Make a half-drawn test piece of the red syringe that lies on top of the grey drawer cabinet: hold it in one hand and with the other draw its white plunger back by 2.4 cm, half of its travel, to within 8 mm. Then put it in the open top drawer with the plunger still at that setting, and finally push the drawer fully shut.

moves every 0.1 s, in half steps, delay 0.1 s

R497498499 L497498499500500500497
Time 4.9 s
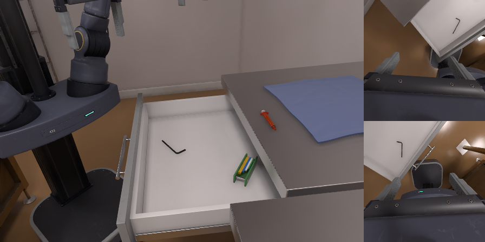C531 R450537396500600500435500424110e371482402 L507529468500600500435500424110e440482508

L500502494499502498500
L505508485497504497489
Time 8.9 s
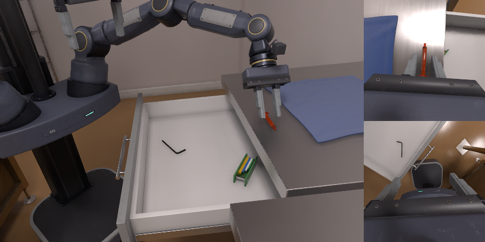C531 R450537396499600500435500424110e371482402 L550593393504582443400500493030e485532472

L497506497
L497506499
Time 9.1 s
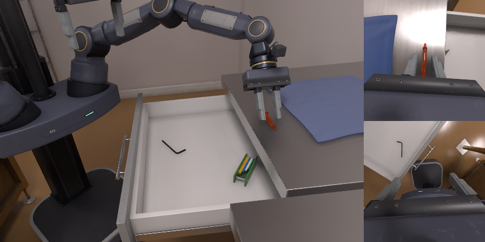C531 R450537396499600500435500424110e371482402 L550594392504582443400500493030e485533471

L497508499
L497508499
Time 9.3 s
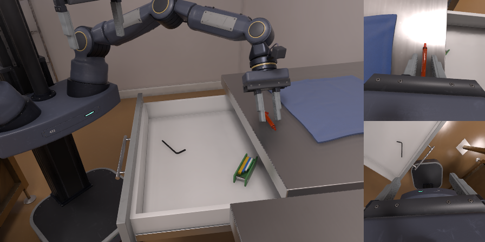C531 R450537396499600500435500424110e371482402 L550595392504582443400500493030e485533471

L496508499
L498498501
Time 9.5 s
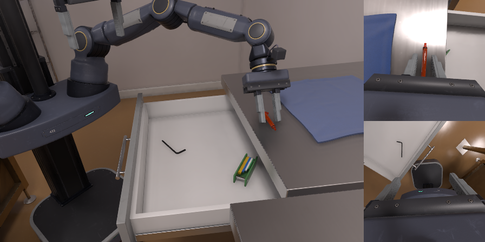C531 R449537396499600500435500424110e371482402 L550595392504582443400500493030e485534471

hold
hold
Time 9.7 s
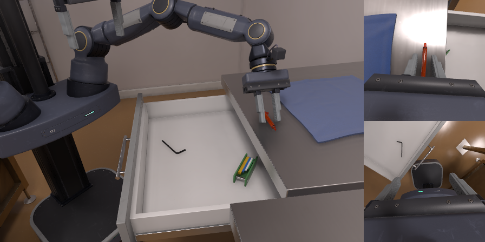C531 R449537396499600500435500424110e371482402 L550595392504582443400500493030e485534471

L496498499
hold
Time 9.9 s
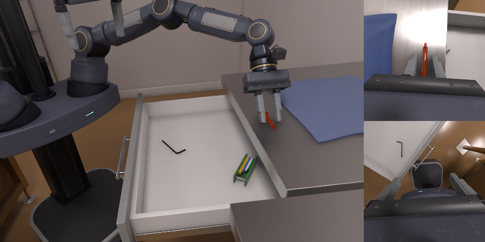C531 R450537396499600500435500424110e371482402 L550595392504582443400500493030e485534471

hold
hold
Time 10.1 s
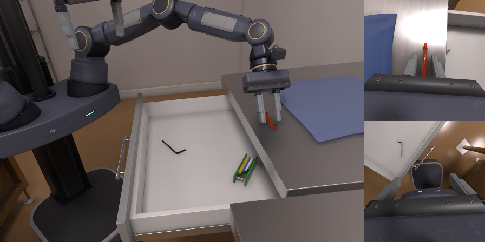C531 R450537396499600500435500424110e371482402 L550595392504582443400500493029e485534471

L496496499500500500471
hold
hold
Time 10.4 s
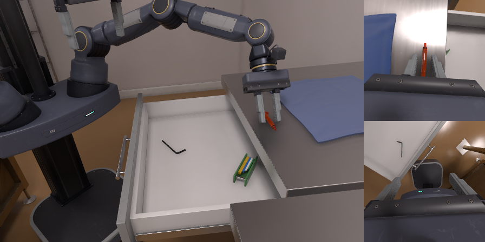C531 R450537396499600500435500424110e371482402 L550595392504582443400500493029e485534471

hold
hold
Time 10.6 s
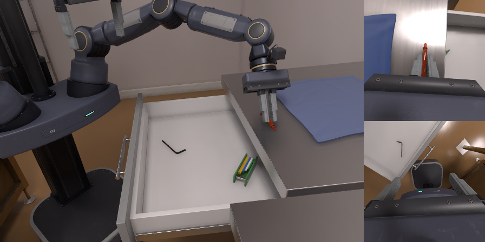C531 R450537396499600500435500424110e371482402 L550595392504582443400500493010e485534471

hold
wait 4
L494496502
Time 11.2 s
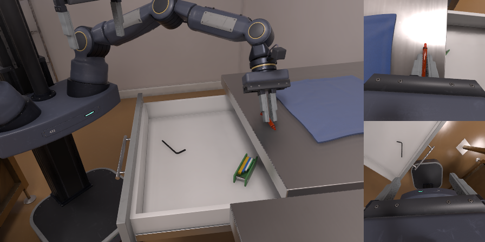C531 R450537396499600500435500424110e371482402 L550595392504582443400500493009e485534471

hold
hold
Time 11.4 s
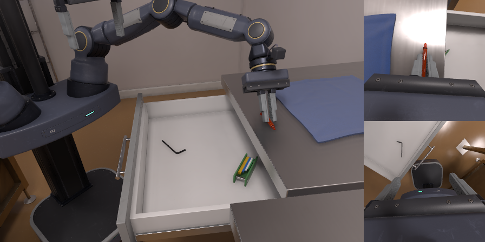C531 R450537396499600500435500424110e371482402 L550595392504582443400500493009e485533471

L498496501
hold
R498500501500500500497
R501502502503500497500 L496490499499500503500
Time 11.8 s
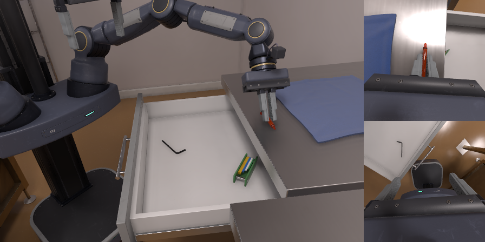C531 R450537396499600500435500424110e371482402 L550595392504582443400500493009e485533471

R504506505506502494500 L496478499498498505500
R510512509512504487493 L494462500496494508500
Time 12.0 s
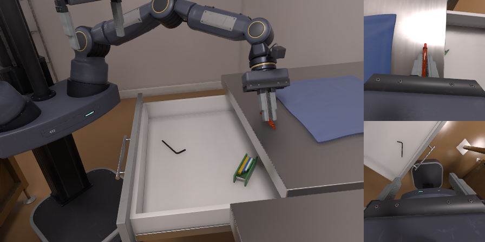C531 R450537396500600501435501424107e371482402 L550594392503582442400499493009e485533471

R515520512517506481483 L488450502496492512500
R523524515521506475500 L474446505494488517500
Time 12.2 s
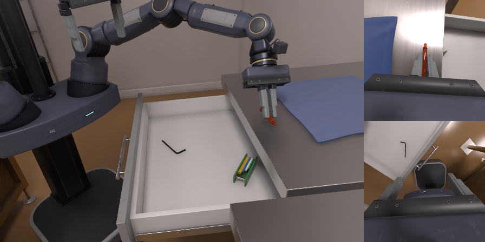C531 R451539397504600505434506425100e370482401 L549591392502581442400496491009e484532472

R526526518522508473490 L460450508491486522500
R526526518524508472500 L443458514491484527500
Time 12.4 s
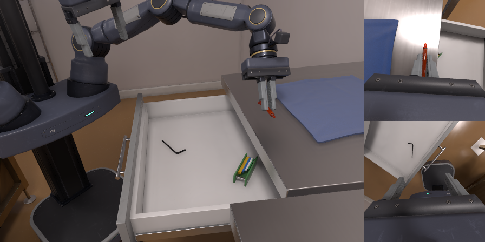C531 R454542398513598512433517428090e368482399 L547585392500580440401490487009e484529473

R526528518526508471491 L432470518489484529500
R528526518526508471500 L425476521489484529500
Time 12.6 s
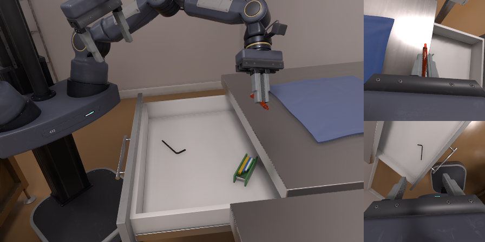C531 R457545400523595520433530432080e365481397 L542580394496577437404480481009e482523478

R528526518526508471490 L421478522488482530500
R528526518525506470500 L422478520488482530500
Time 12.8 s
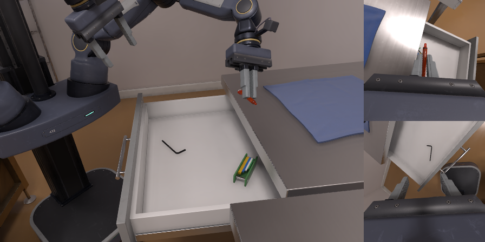C531 R460548402534590528435544438071e363482395 L534578396492574433408469476009e480517485

R527526516525508470490 L424478519489482529500
R527524516526508471500 L422478520489482529500
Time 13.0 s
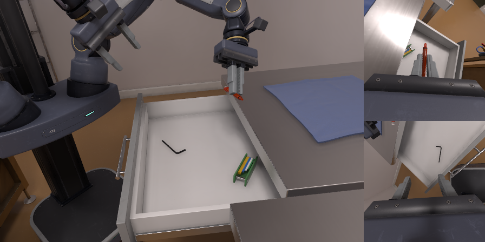C531 R464551404544583535439556444060e362482392 L526576398489570429414458472009e478512491

R525524516524508472491 L423476522489482529500
R525524516524506472500 L425476521489484529500
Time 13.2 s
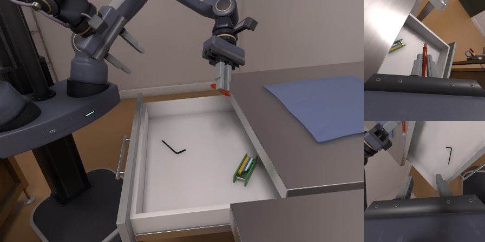C531 R467554406553574541444567452050e362483389 L518574400487566426422447467009e474507497

R527524516524506472494 L425478521488484530500
R531524516521508475500 L434480518488484526500
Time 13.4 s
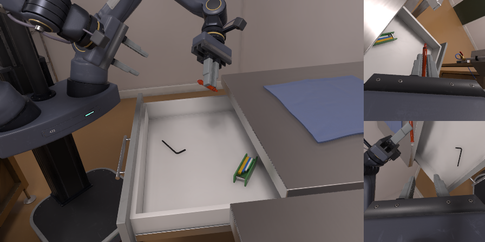C531 R470556408562564545450577459041e362485384 L510571403485561422430438465009e471503502

R533524522518506481500 L444482516491488522500
R534522524513504484500 L458488513495492517500
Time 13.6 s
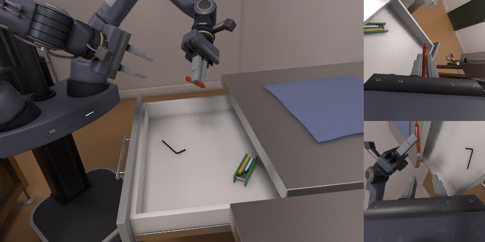C531 R473559409569555548456584467035e364489378 L503569405484556419439429464009e468501507

R531518521509504488500 L475492507497494510500
R523512517506502494500 L486494503
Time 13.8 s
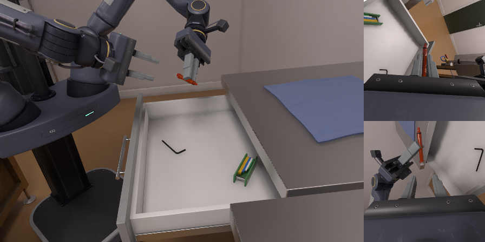C531 R477562412572548550461588472035e368494372 L498568406483553417445425463009e465499509

R515508512
R506502506501500497500
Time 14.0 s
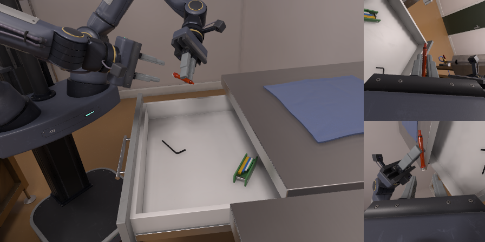C531 R480564414574545550463589475035e371498369 L497567406484552416447424463009e464498510

hold
hold
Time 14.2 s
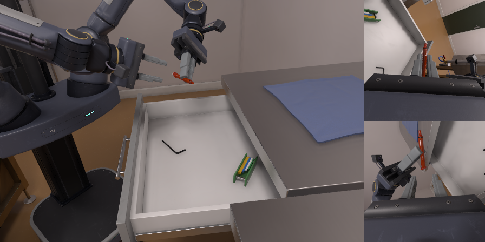C531 R482564415574544551463590475035e372499368 L497567407483552416447424463009e464498510

hold
hold
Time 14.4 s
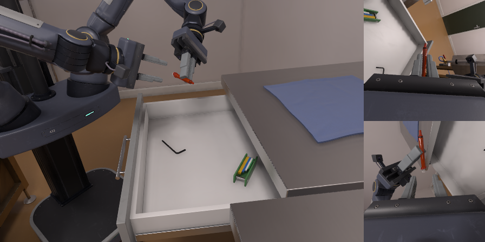C531 R481564415574544551464590475035e372499368 L497567407483552416447424463009e464498510

hold
R496498501
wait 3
R501500502500500500497
R504502505500500500496
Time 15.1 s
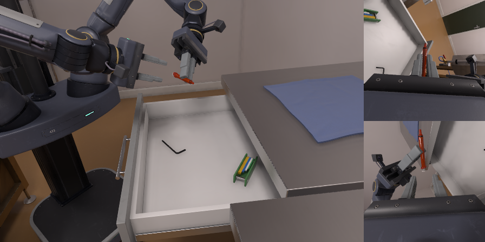C531 R481564415574544551464590475035e372499368 L497567407483552416447424463009e464498510

R512506509
R517508513
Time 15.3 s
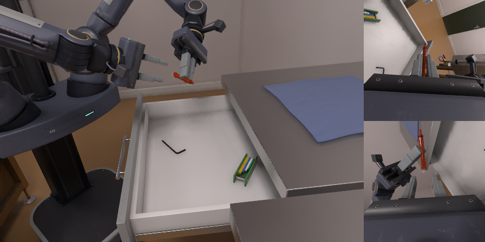C531 R482564415574544551464590475031e372500368 L497567407483552416447424463009e464498510

R520510514500498500500
R521510516
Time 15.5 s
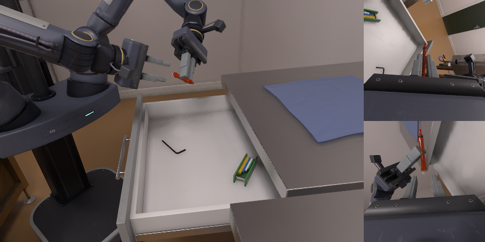C531 R484565416574544551464590475031e375501368 L497567407483552416447424463009e464498510

R517510513
R512506509499500498497
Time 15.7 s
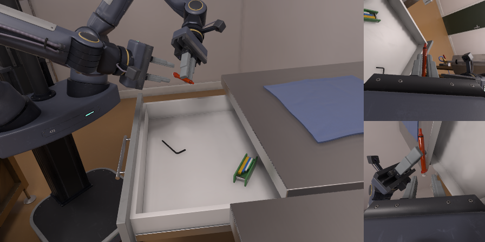C531 R487567418574544551464590475031e378502368 L497567407483552416447424463009e464498510

R506504506
R503500503
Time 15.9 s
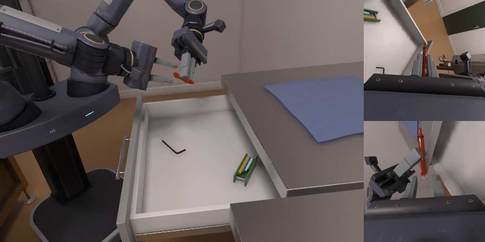C531 R488568419574544551464590475031e380503368 L497567407483552416447424463009e464498510

hold
hold
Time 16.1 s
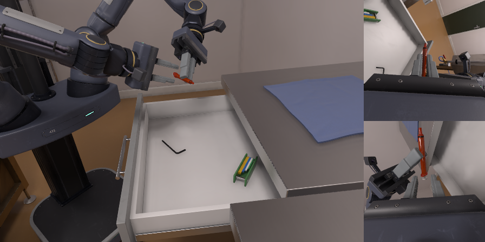C531 R489568419574544551464590475028e380504368 L497567407483552416447424463009e464498510

R498500501500500500472
hold
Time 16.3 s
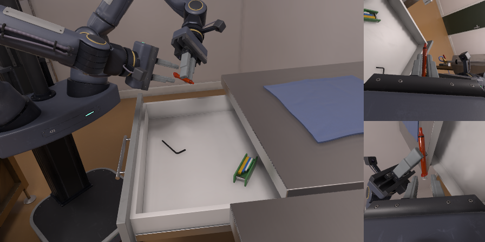C531 R489568420574544551464590475028e380504368 L497567407483552416447424463009e464498510

hold
hold
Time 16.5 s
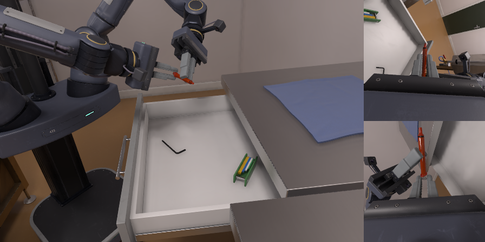C531 R489568420574544551464590475010e381504368 L497567407483552416447424463009e464498510

hold
R496498501
R493498505
R490498508
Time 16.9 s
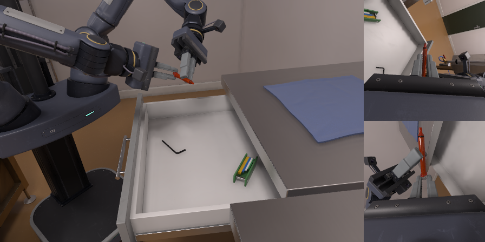C531 R489568420574544551464590475010e381504368 L497567407483552416447424463009e464498510

R489498510
R488498513
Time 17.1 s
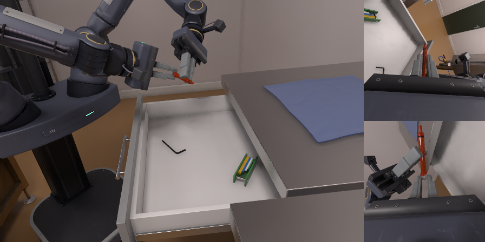C531 R489568420574544551464590475010e380504368 L496567407483552416447424463009e464498510

R487498516 L498498501498500501500
R487498516
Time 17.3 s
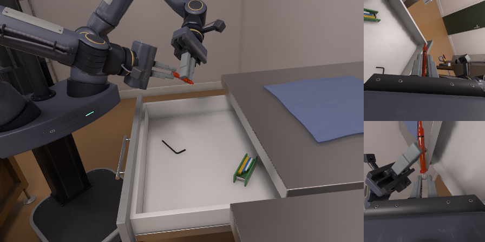C531 R488568422574544551464590475010e380504368 L496567407483552416447424463009e464498510

R488498513 L497500499500500500500
R490498508
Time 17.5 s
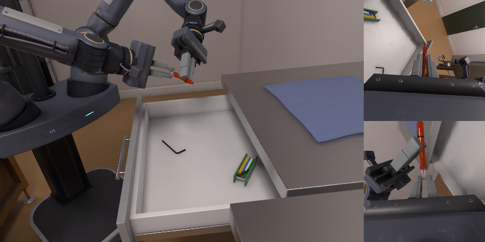C531 R487568423574544551464590474010e379504367 L497567407483552416448423463009e464498510

R493498505
hold
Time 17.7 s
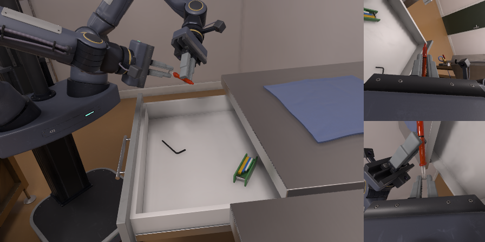C531 R486568424574544551464590475010e379504367 L496567407483552416448423463009e464498510

L498498501
hold
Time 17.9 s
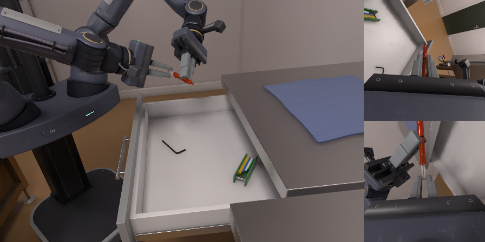C531 R486568424574544551464590475010e379504367 L496567407483552416448423463009e464498510

hold
R496498501500500500520
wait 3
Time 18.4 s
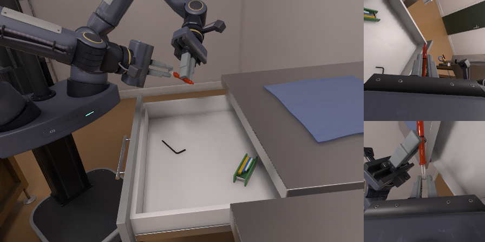C531 R486568425574544551464590475010e379504367 L496567407483552416448423463009e464498510

hold
hold
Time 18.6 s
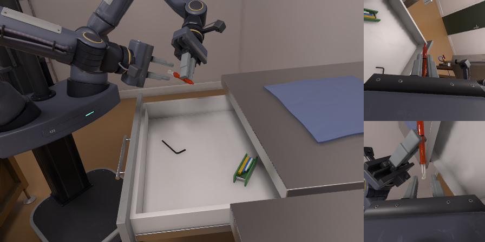C531 R485568425574544551464590475030e379504367 L497567407483552416447423463009e465498510

R494496496
R488494491
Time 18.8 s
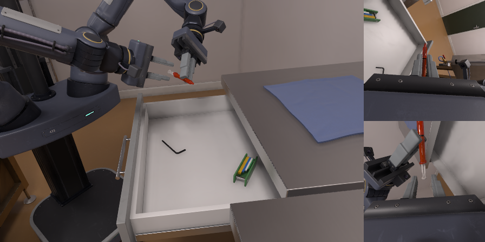C531 R485568425574544551464590475030e379504367 L497567407483552416447423463009e465498510

R476488485 L498500501501500497500
R462482478498498501500 L501506502502502495500
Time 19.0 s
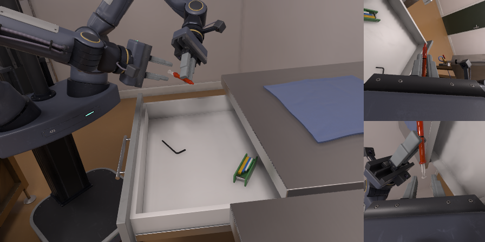C531 R484567423574544551464590475030e378504367 L497567407483552416447423463009e465498510

R453482470494496500497 L504514505505504490500
R448492468487494498500 L510526509509506484500
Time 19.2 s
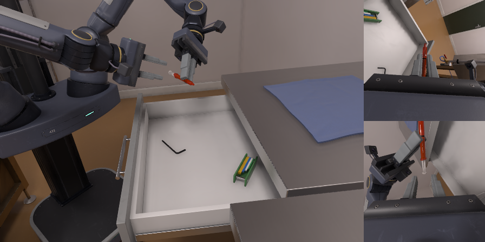C531 R480565421573545551464589473030e374501367 L497568407484553417445425463009e465498510

R446504469480490499500 L513536512513508476500
R448516468474488499500 L516542513515508471500
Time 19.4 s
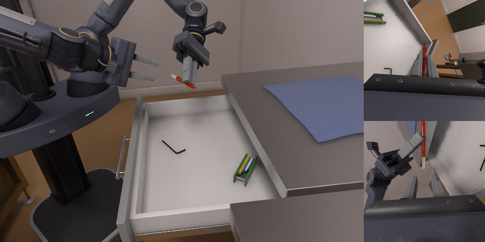C531 R474565417572547550466588467030e368498368 L498572408485558420439431461009e465499509

R449524472470486500493 L518546515515510471500
R450526474470486500500 L518546515515510471500
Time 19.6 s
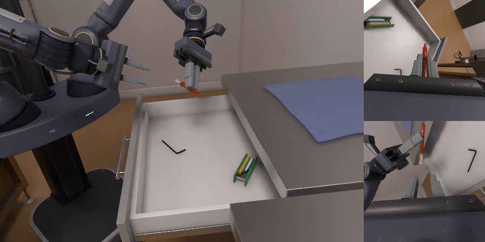C531 R469567414570552549467584457021e364495370 L500577409490563423431440460009e465499508

R450526474468486499496 L521546516517510470500
R449528472468486499500 L518544515517510470500
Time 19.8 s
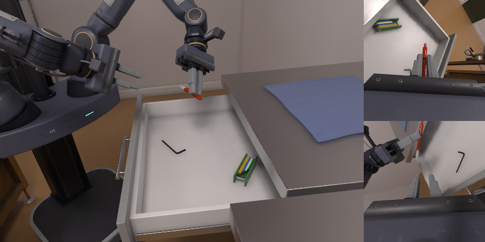C531 R464570411568557546470579446016e361492372 L503582411493568427423450460009e466500507

R449528472468484499496 L519544517516510469500
R451528471468486501500 L519544517516508469500
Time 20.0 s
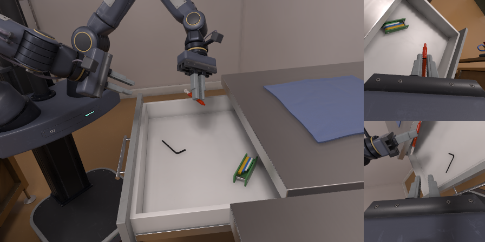C531 R458573408565562543474571435012e358490373 L505587412499573432417462461009e467500505

R452526473468486501497 L518544515515508471500
R451526471468484499500 L521544516515510471500
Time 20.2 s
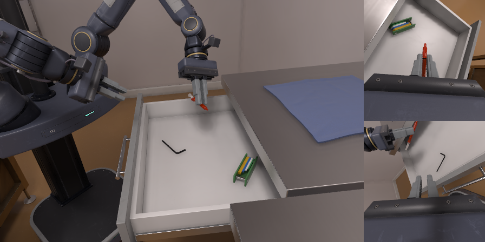C531 R453576405563567538477563426008e355489375 L507592414505577436412474461009e467500503

R451528471468484499500 L519546517516510473500
R451526471468486499500 L516552513515508476500
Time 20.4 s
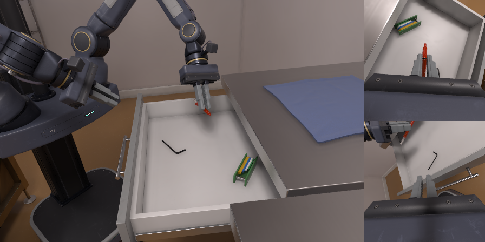C531 R448579402561571534483554417008e352487377 L510597416511579440408485464009e468500501

R454530474468486499492 L512560509510506479500
R461536476470486500500 L509570507506504487500
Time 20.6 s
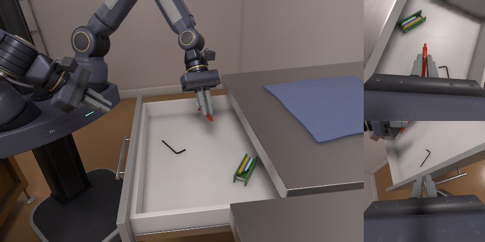C531 R443582398560575528488544411001e350486378 L512603417516581443406495466009e469501498

R474548480470486500500 L504576505504500492500
R488560485470488500500 L501576502
